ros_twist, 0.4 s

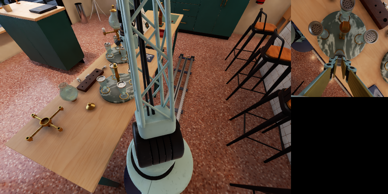R 380 -492 175, 0 0 -100, 72 -69 0, 15. Base. Camera 9 140 727, 24 -58 -78, -93 -38 0

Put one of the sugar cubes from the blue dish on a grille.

twist: {linear: {x: 0.000, y: -0.001, z: -0.009}, angular: {x: 0.00, y: 0.00, z: 0.00}}
gripper: {position: 0.009}
cmd_vel: {linear: {x: 0.000, y: 0.000}, angular: {z: 0.000}}
